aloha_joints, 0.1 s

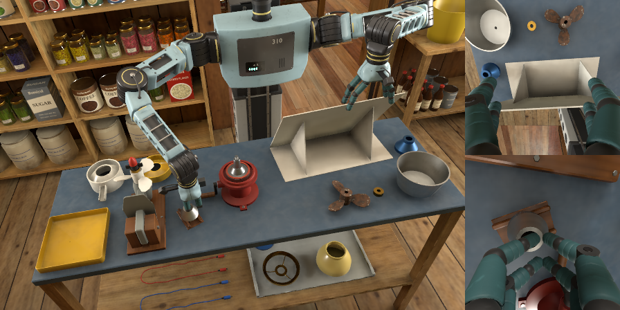R joints 94 55 -118 89 -82 76 25, 456 -326 872, -20 -2 -98, -97 -11 20, 2, tips 18 -10 130, 19 8 130, -19 7 130, -19 -7 130. L joints 124 67 -102 119 -69 101 -37, 387 257 1131, 0 0 -100, 0 -100 0, 112, tips 19 66 131, 19 -66 131, -19 -66 131, -19 66 131. Torso joints 726. Base. Camera 1227 -234 1783, -73 5 -68, 14 99 -8
[2.165, 1.166, -1.772, 2.076, -1.199, 1.763, -0.647, 1.00, 0.019, 0.066, 0.131, 0.019, -0.066, 0.131, -0.019, -0.066, 0.131, -0.019, 0.066, 0.131, 1.643, 0.959, -2.060, 1.550, -1.427, 1.325, 0.430, 0.02, 0.018, -0.010, 0.130, 0.019, 0.008, 0.130, -0.019, 0.007, 0.130, -0.019, -0.007, 0.130, 0.726, 0.000, 0.000, 0.000]

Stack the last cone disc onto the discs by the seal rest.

[2.165, 1.166, -1.772, 2.076, -1.199, 1.763, -0.647, 1.00, 0.019, 0.066, 0.131, 0.019, -0.066, 0.131, -0.019, -0.066, 0.131, -0.019, 0.066, 0.131, 1.652, 0.966, -2.057, 1.559, -1.426, 1.335, 0.432, 0.08, 0.018, -0.014, 0.130, 0.019, 0.012, 0.130, -0.019, 0.011, 0.130, -0.019, -0.011, 0.130, 0.726, 0.000, 0.000, 0.000]
